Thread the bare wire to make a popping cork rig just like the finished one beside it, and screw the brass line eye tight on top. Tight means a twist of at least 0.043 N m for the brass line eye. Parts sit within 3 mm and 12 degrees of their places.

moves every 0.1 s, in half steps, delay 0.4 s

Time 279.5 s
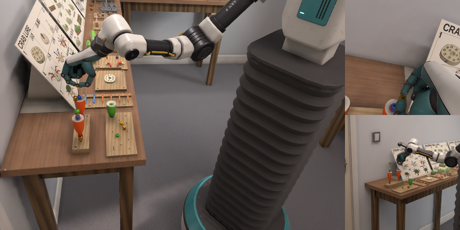C538 R441634445491597476402495518002t518534607i518557608m507544567r490541561l478540554e538608492

hold
hold
hold
hold
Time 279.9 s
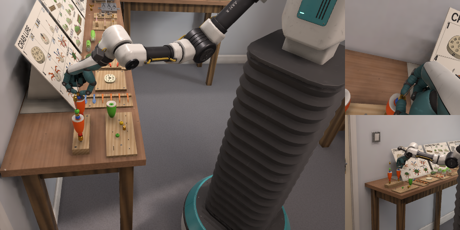C538 R440639445491597476402495518002t518534607i518557608m507544567r490541561l478540554e539609491

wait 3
Rt500501499i500498499
Rt500499500i500499500
Rt500498500i500502500
Rt500495501i499505500
Rt500492501i499509499m500500502r500500501l500500501
Rt499495500r500500502l500500502
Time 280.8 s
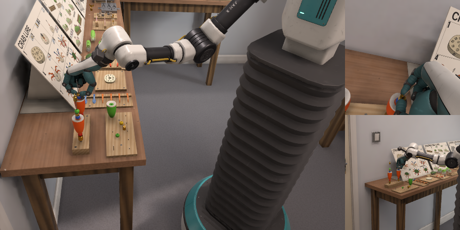C538 R440639445491597475402495518002t518534606i518557608m507544567r490541561l478540554e539609491

Rt499499499m500499505r500499503l500500503
Ri500501500r500499503l500500502
R506492510m499500504r500500502l500500502
R511488525r500500502
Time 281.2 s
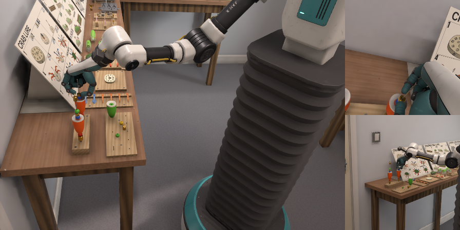C538 R440639445491597475402495518013t518526607i517565607m507544569r490541561l478540555e539609491

R531488531r500500502
R561490525m500500501
R586502504500496500500l501499501
R599524479500490498500
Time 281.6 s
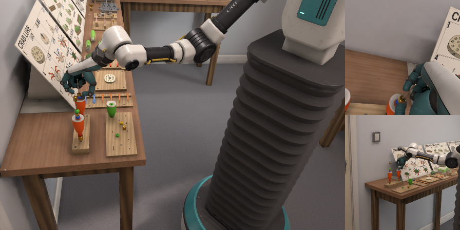C538 R441639446491597476402495518012t517528606i517566607m506543573r490540564l478540558e539609494

R598548456500482496500
R589566444500478496500
R571570441500478496500
R559570447500478496500
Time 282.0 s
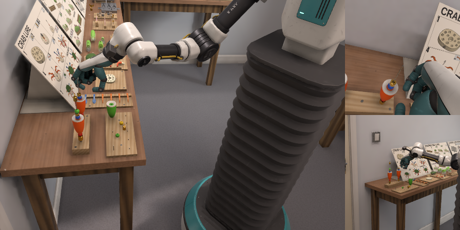C538 R455640448491596475401495515012t517528606i518566607m506543574r490540566l479539559e548614501

R544562458500482496500
R533552470500484498500
R521542481500488498500
R512532491498492498500
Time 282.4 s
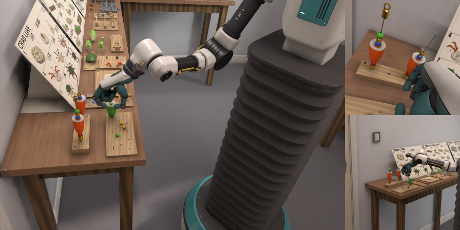C538 R469652439497597475400497503012t517528606i518566607m506543574r490540566l479539559e561620496

R504520496
R502508498500498500500
hold
hold
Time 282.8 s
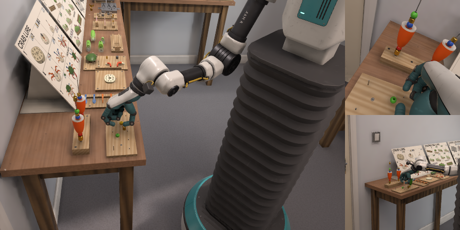C538 R475663433501597475400499492012t517528606i518566607m506543574r490540566l479539559e565621493

hold
hold
hold
R500498498
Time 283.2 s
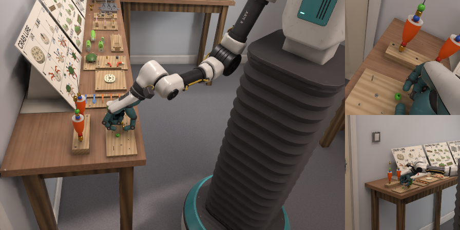C538 R475664433502597475400500491012t517528606i518566607m506543574r490540566l479539559e565621493

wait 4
R498498498
R496500496500498500500
R494504494
R494504494
R496504496
